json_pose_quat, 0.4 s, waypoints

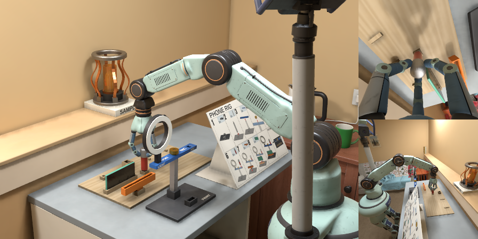R 637 23 960, 0 0 -100, -50 87 1, 27, tips 0 -23 146, 19 11 146, -17 10 147. Base. Camera -494 1313 1719, 56 -75 -34, -80 -60 1
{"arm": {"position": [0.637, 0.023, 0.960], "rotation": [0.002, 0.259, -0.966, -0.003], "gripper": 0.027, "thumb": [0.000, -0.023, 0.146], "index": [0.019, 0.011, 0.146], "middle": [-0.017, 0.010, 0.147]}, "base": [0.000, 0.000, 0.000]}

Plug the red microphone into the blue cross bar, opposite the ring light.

{"arm": {"position": [0.637, 0.023, 0.973], "gripper": 0.024, "thumb": [0.000, 0.012, 0.124], "index": [-0.020, -0.011, 0.112], "middle": [0.023, -0.013, 0.111]}}
